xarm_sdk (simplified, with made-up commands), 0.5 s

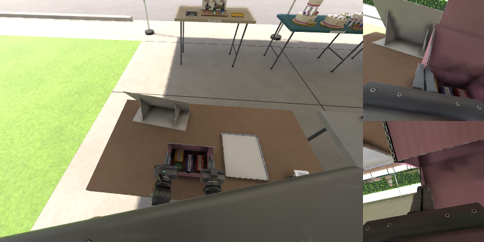R 343 -212 918, 94 -26 -21, 27 96 1, 2. L 402 9 919, 94 -25 -22, -25 -97 1, 2. Base. Head -10 54. Camera 121 -12 1615, 58 -10 -81, -17 -98 0
right.set_servo_cartesian([342.8, -211.9, 918.4, 178.4, 77.7, 162.7])
right.set_gripper_position(16)
left.set_servo_cartesian([402.2, 9.3, 919.2, 176.8, -77.5, -11.4])
left.set_gripper_position(16)
base.move(0.0, 0.0, 0.0)
head.move(-10.0, 54.1)

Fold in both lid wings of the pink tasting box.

right.set_servo_cartesian([330.0, -208.4, 894.5, 17.7, 88.3, 2.2])
right.set_gripper_position(0)
left.set_servo_cartesian([389.4, 12.6, 895.9, 13.3, -88.3, 152.2])
left.set_gripper_position(0)
base.move(0.1, -0.1, 0.0)
head.move(-9.9, 54.0)
